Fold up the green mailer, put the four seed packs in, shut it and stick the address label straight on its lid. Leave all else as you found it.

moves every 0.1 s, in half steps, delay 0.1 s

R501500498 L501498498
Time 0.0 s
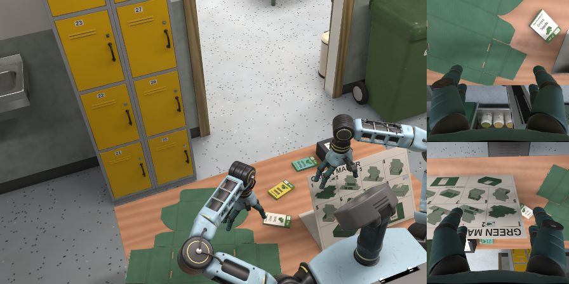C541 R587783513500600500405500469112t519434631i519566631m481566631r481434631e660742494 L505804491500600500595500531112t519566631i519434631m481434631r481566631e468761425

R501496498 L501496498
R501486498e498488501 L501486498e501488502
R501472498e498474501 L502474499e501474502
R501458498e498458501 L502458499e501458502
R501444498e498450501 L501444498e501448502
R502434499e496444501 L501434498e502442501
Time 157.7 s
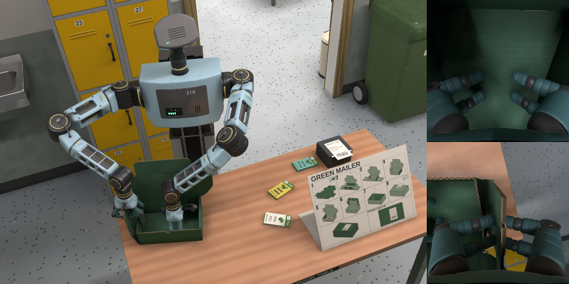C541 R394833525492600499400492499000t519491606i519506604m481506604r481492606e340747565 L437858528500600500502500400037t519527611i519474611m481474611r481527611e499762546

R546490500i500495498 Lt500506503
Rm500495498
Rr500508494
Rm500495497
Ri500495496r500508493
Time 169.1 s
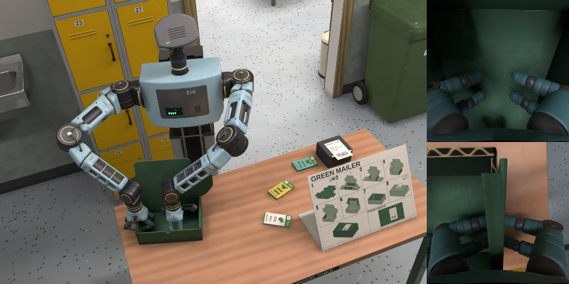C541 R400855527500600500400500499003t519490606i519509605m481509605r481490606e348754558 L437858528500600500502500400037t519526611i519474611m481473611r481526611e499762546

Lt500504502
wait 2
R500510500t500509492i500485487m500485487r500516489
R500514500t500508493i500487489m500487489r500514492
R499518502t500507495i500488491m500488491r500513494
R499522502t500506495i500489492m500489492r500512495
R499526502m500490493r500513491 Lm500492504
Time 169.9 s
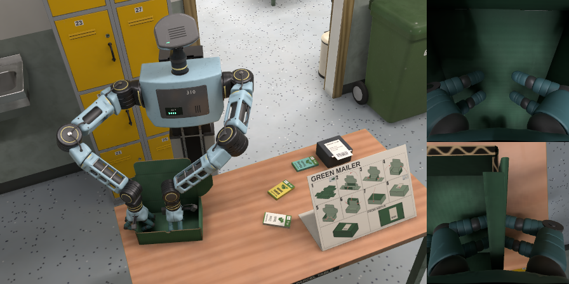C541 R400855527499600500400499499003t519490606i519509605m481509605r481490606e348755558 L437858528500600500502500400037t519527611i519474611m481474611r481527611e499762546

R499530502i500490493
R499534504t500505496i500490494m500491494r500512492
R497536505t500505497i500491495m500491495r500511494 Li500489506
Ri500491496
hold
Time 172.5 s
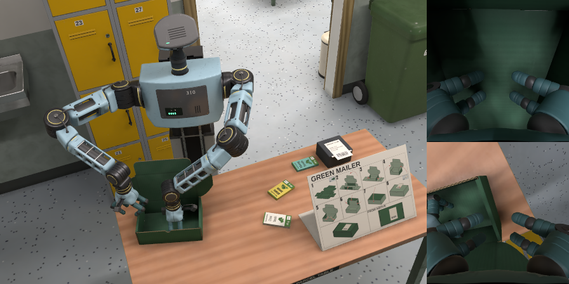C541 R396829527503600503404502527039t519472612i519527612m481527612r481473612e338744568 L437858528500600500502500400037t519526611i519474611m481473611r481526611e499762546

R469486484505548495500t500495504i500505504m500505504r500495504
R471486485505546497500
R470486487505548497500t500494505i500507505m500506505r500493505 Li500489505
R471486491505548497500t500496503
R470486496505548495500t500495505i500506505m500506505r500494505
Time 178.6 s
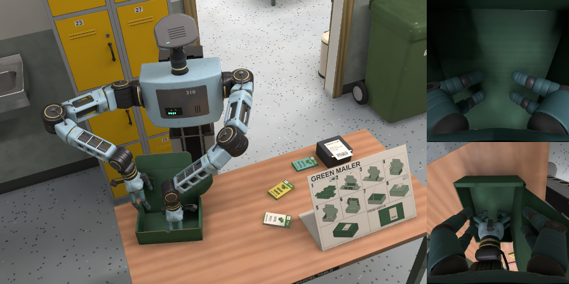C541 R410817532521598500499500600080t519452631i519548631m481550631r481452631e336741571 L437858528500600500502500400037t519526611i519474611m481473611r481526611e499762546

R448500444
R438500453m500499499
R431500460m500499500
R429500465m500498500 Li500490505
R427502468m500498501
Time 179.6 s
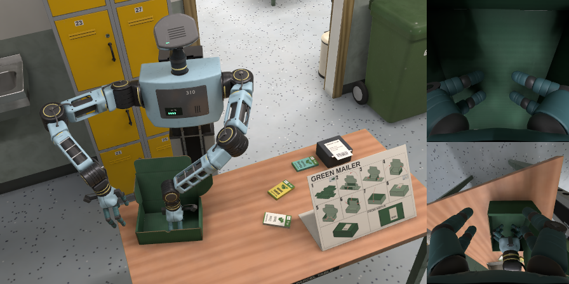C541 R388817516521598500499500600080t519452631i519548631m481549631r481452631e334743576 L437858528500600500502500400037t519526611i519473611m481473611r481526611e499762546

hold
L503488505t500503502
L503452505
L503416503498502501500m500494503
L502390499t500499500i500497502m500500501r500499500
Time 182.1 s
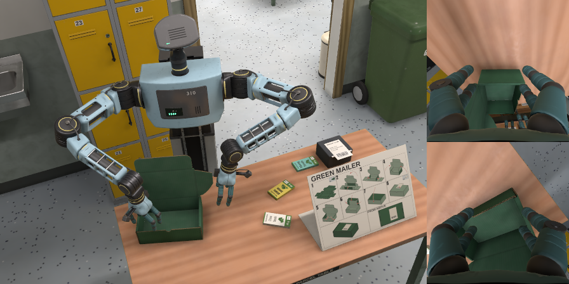C541 R413826513506600504410504544077t519453631i519547631m481547631r481453631e352743554 L487817536479598499500499400080t518548631i519452631m481452631r481548631e563737565

R531516525495450505500i500499500r500501500 L446500547e468490467
R529518523495450503500 L432500516
R525520522495452503500 L442500499
R524524520495454503500
R522542521497468503500
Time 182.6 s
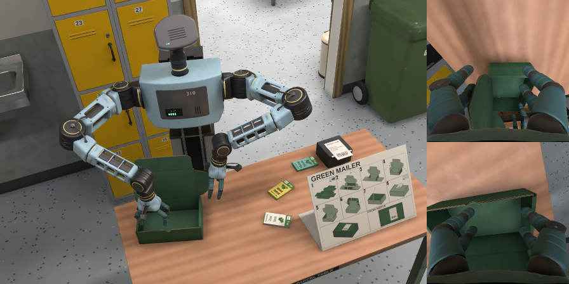C541 R419830517502600501401502510076t519454631i519546631m481546631r481454631e356744550 L477817542480598500500500400080t518548631i519452631m481452631r481548631e558736561

R524564520499482502500
R516584514
R508592508e531542485
R501592504
R501584502
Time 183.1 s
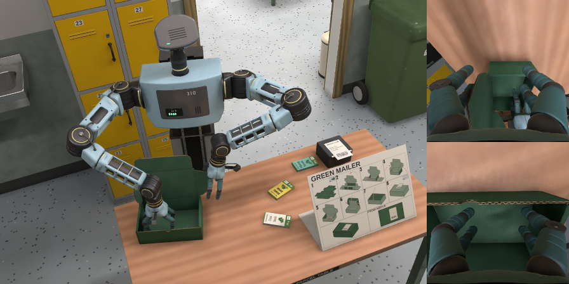C541 R423844520500600501400500499076t519454631i519546631m481546631r481454631e362750547 L477817543480598500500500400080t518548631i519452631m481452631r481548631e557736560

R501568502
R499548502
R499528502
hold
R497518503500500500500
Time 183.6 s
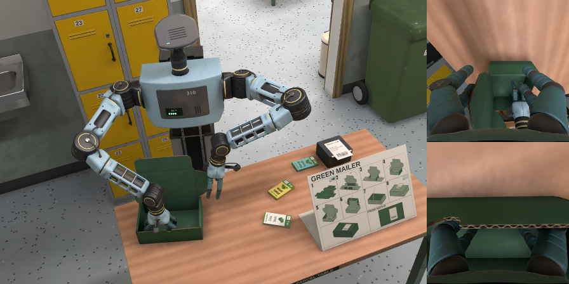C541 R423854520500600500400500499076t519454631i519546631m481547631r481454631e365756546 L477817543479598499500499400080t518548631i519452631m481452631r481548631e557736560

R497518503i500499501
Rm500498501
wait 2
Ri500498501
L499498498
Rm500497501
hold
Rt500499501
Rr500501501
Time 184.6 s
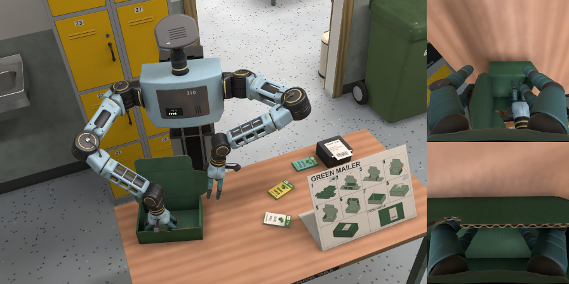C541 R423854520500600500400500499076t519455631i519546631m481547631r481454631e366756546 L477817543479598500500500400080t518548631i519452631m481452631r481548631e557736560

hold
Ri500498501m500497501
L501500489
Ri500497501m500496501 L505500474500496500500
Rr500501500 L503500458
Rt500499500 L497498449
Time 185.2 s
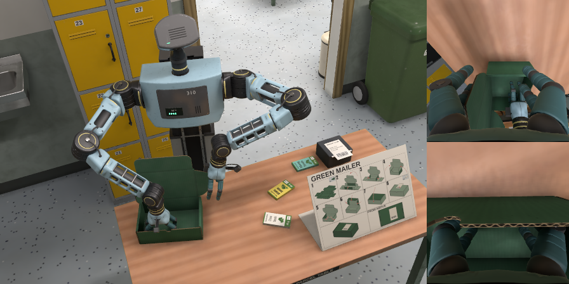C541 R423853520500600500400500499076t519454631i519546631m481546631r481454631e365756546 L477817541479598499501500400080t518548631i519452631m481452631r481548631e557736560

L486498446
L475498447
L464498452m500503500
L456498458m500505501
Rt500498500m500495501 L448498468m500507501e457496470
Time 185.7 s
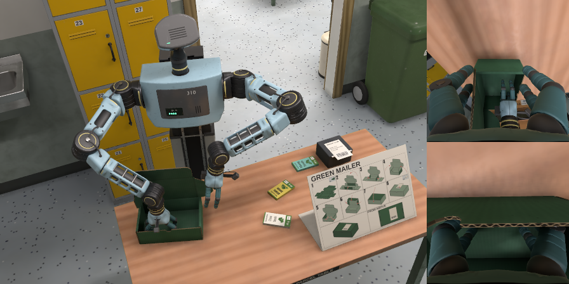C541 R423853520500600499400500499076t519455631i519546631m481547631r481454631e365756546 L474817531480598500502500400080t518548631i519452631m481447630r481548631e553737556

L444500476m500509501e451494470
L439500487m500510501
L435500497m500511502
Ri500496500m500494501 L436500509m500511501
L439500518m500509501
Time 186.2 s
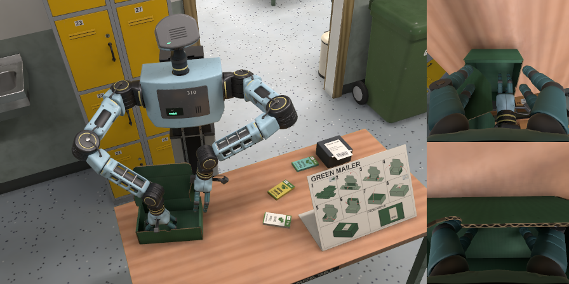C541 R423853520500600500400500499076t519455631i519547631m481547631r481454631e365756546 L463817527480598500501500400080t518548631i519452631m481452631r481548631e543736550

Ri500496500 L448500530
Rt500498500 L455500539m500501500
L465502547m500498500
Rm500494501r500502501 L472502551m500497500
L483502546m500495500
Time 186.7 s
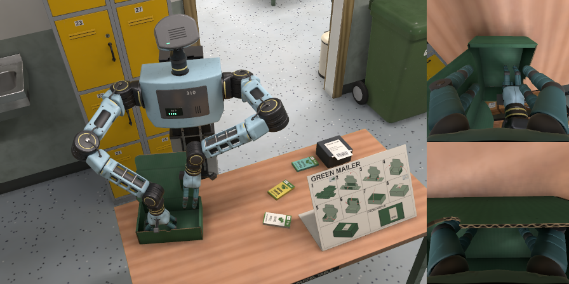C541 R423853520500600500400500499076t519454631i519546631m481546631r481453631e365755546 L454817534479598499502499400080t518548631i519452631m481459632r481548631e536736547

L491500529m500495500
L497500513m500494500
Rt500499500r500503501 Lm500493499
Lm500493499
Lm500493499
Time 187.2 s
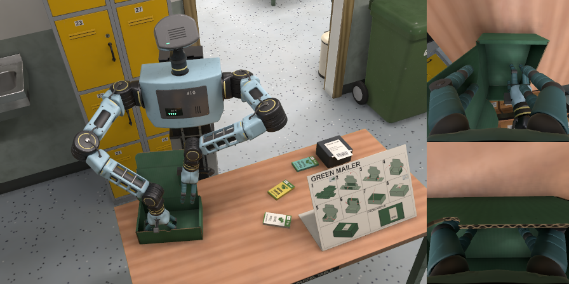C541 R423853520500600500400500499076t519454631i519545631m481546631r481453631e366756546 L452817539479598499502499400080t518548631i519452631m481455632r481548631e534736547

Lm500493499
Rr500504501
Lm500494499
Rr500504500
Rt500499500
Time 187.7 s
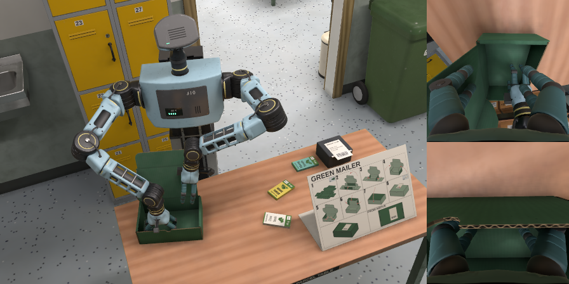C541 R423853520500600500400500499076t519454631i519546631m481546631r481453631e366756546 L452817539480598499502499400080t518548631i519452631m481452631r481548631e534736547

Rt500499500
Rt500500501i500497501 L501500496
Rr500505501 L506500476
L514498453
L527498437
L539498436
L551500443m500499500
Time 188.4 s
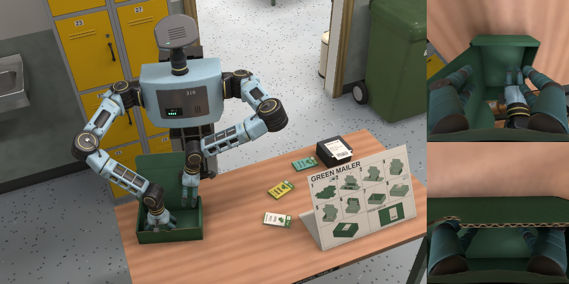C541 R423853520500600500400500499076t519454631i519546631m481546631r481454631e365755546 L454817533479598499502500400080t518548631i519452631m481450631r481548631e535736547

R499514504t500498500i500498501m500495501r500502501 L562500452
R499482504 L568500461
R499446504t500496499i500501500m500498501r500500501 L572500466m500502500
R501408502i500502500r500499500 L573498472m500503500e551498528
R499384502t500497499i500505499m500506499r500495499 L571496479e545494527
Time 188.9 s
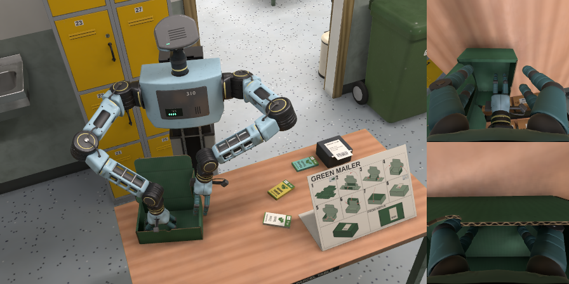C541 R423851520500600500400500499076t519452631i519545632m481543632r481455632e364754547 L466817522479598499502500400080t518548631i519452631m481449631r481548631e544738551

R499378504t500498500m500507499r500495499 L553496488
R499386504e478444512 Le513496509
R501418502i500502500
hold
Rr500499500
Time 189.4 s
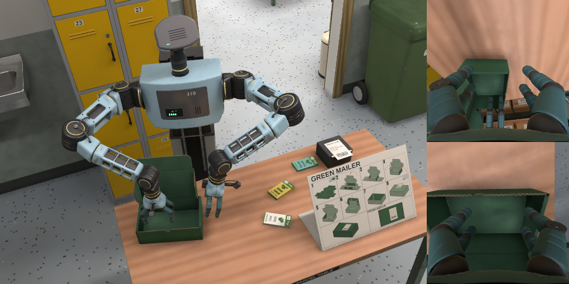C541 R423829520501600499400501499084t519449631i519549631m481550631r481451631e359743549 L476816519479598499502500400080t518548631i519452631m481451631r481548631e550737554

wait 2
R501498502
hold
R499498502 L501500504
R499498504 L502502506
hold
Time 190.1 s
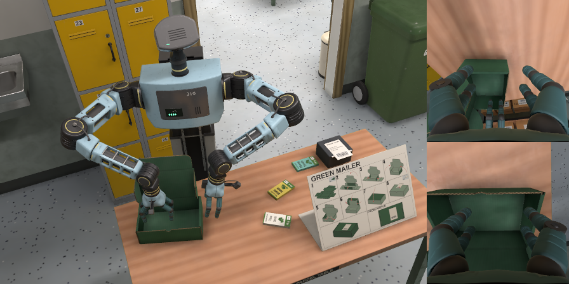C541 R423827520500600500400500499085t519449631i519550631m481550631r481450631e359742549 L475816519480598499502500400080t518548631i519452631m481451631r481548631e550737554

hold
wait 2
Lt500501500i500499500m500500501r500501500
Lt500505501i500495501m500495501r500506501
Lt500512501i500488501m500489501r500512501
Lt500515500i500484500m500485500r500516500
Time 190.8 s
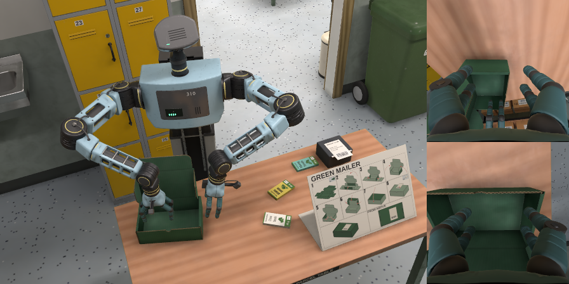C541 R423827520500600500400500499085t519449631i519550631m481550631r481450631e358742549 L476817520480598499502500400085t518551632i519449631m481449631r481551631e550737555

Lt500513499i500487499m500487499r500513499
Li500492499r500508499
Lm500496500
hold
hold
Ri500501500m500501500r500499500
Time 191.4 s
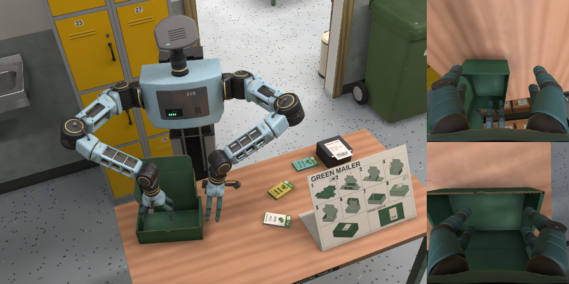C541 R423827520500600500400500499085t519449631i519551631m481550631r481450631e358742549 L476817520480598499502500400112t518566631i519434631m481434631r481566631e550737555

Rt500496501i500505501m500505501r500495501
Rt500490501i500510501m500510501r500489501
Rt500487500i500513500m500514500r500486500
Rt500489499i500511499m500512499r500489499
Rm500507499
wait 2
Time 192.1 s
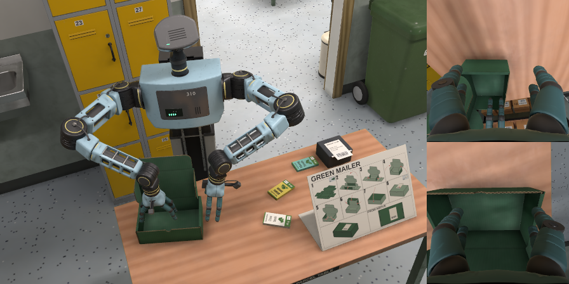C541 R423827520500600500400500499112t519434631i519565631m481566631r481435631e358742549 L476817520480598499502500400112t518566631i519434631m481434631r481566631e550737555

Rr500499500
R479498497 L518502504499502498500t500497501i500504501m500504501r500496501
R442494491 L550512509499506496500t500493502i500510503m500510503r500490503
R405490486500498500500 L582520513498510492500t500497501i500502501m500502501r500498501
R384488483 L600524517497514490500t500496501i500506502m500506501r500494502
R377488483500496500500 L606526517499514490500t500498499i500501498m500500498r500499498
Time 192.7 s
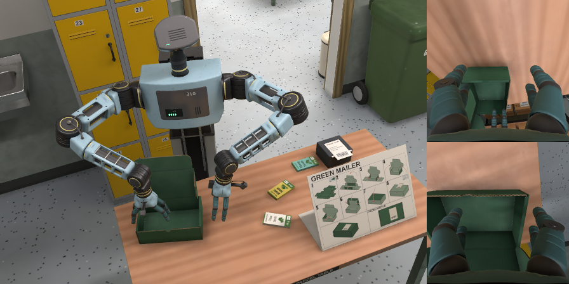C541 R413826518501600500400501499112t519434631i519565631m481566631r481434631e353742553 L484819521482598499499499400107t518562632i519439633m481439633r481561633e554737557

R375488482e439496560 L608526519499516490500i500501498m500500498r500499498
R375488480 L610526516499514490500t500498499i500500498m500500498r500500498
R375488480499498502500 L610526516499514488500t500497499i500503499m500502499r500497499
R397490486 L608528517499514488500t500496500i500504500m500504500r500495500
R436494492 L608528517499516488500t500496500i500505500m500504500r500495500
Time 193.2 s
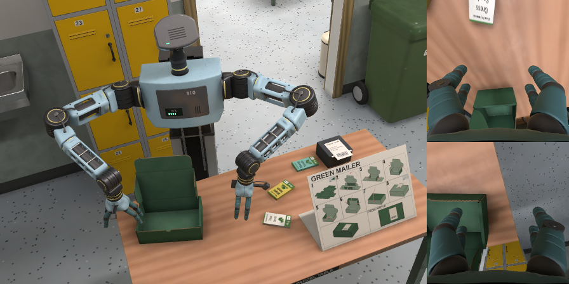C541 R388824514501600500400501497112t519434631i519565631m481566631r481434631e340741566 L506824524488599500488499401099t518558631i519442631m481441631r481558631e566739568

R473496499 L606526517499516488500t500495500i500505500m500504500r500495500
L608528517499514488500t500495500i500505500m500504500r500495500e533522555
L610526516499514488500t500495500i500505500m500504500r500495500
L610526518499514488500t500495500i500505500m500504500r500495500
L591520515499512490500t500497500m500504500
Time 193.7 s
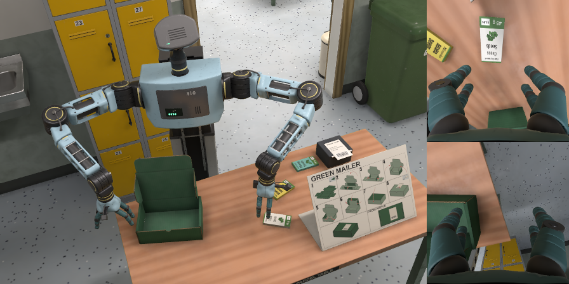C541 R382823514500600500400500496112t519434631i519565631m481566631r481434631e337742570 L529830526496600500477499403086t518551631i519449631m481447631r481551631e574743580

L555514512m500504500
Lt500497500i500505500m500505500r500495500
Lt500499500i500501500m500502500r500499500
Lm500501500
Lt500501500r500502500
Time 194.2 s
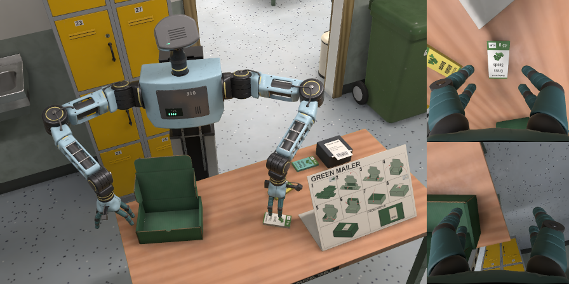C541 R382823514500600500400500496112t519434631i519565631m481566631r481434631e337742570 L538832528499600500473500404078t518547631i519453631m481452631r481547631e576745586

Li500499500
L501498502r500501500
L501512502t500498500i500503500m500503500r500496500
L502538501t500494500i500509500m500509500r500490500
L503564503t500499500i500502500m500502500r500498500e491522482
L503576503t500495500i500508500m500507500r500493500
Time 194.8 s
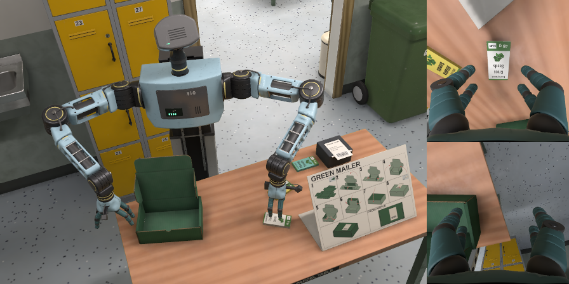C541 R382823514500600500400500496112t519434631i519565631m481566631r481434631e337742570 L538836528500600500473500404071t518544631i519457631m481456631r481543631e576745585

L501578504t500501500i500498500m500499500r500502500
L501572504t500499500
L501562504t500501500
L501546502
L499528502
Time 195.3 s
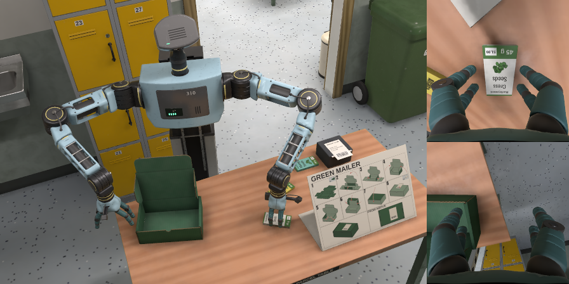C541 R382823514500600500400500496112t519434631i519565631m481566631r481434631e337742570 L539851528500600500473500404071t518544631i519456631m481456631r481543631e574750580

hold
L499504502
hold
Lt500495500i500505500m500504500r500495500
hold
Lm500504500
